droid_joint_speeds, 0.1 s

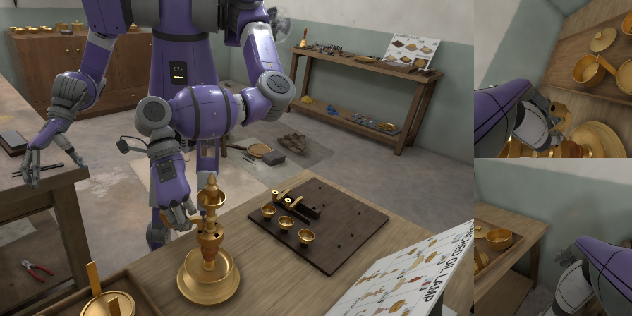R joints -10 27 0 134 7 -70 66, 358 -242 927, 26 33 -91, 79 -62 0, 96, tips 15 -12 123, 21 106 124, 4 106 125, -13 107 122. L joints 68 19 -76 87 18 -98 66, 514 94 935, -8 34 -94, -98 -21 1, 5, tips 15 -34 124, 24 -55 125, 7 -54 125, -10 -43 56. Torso joints 524. Base. Camera 1003 184 1365, -87 1 -49, -2 100 7

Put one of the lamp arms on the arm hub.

[0.00, 0.00, 0.00, 0.00, -0.01, 0.00, 0.00, 0.00, 0.000, 0.000, 0.000, 0.000, 0.000, 0.000, 0.000, 0.000, 0.000, 0.000, 0.000, 0.000, -0.03, 0.00, -0.01, -0.05, -0.03, 0.06, 0.01, 1.00, 0.000, 0.000, 0.000, 0.000, 0.000, 0.000, 0.000, 0.000, 0.000, 0.000, 0.000, 0.000, 0.000, 0.000, 0.000, 0.00]
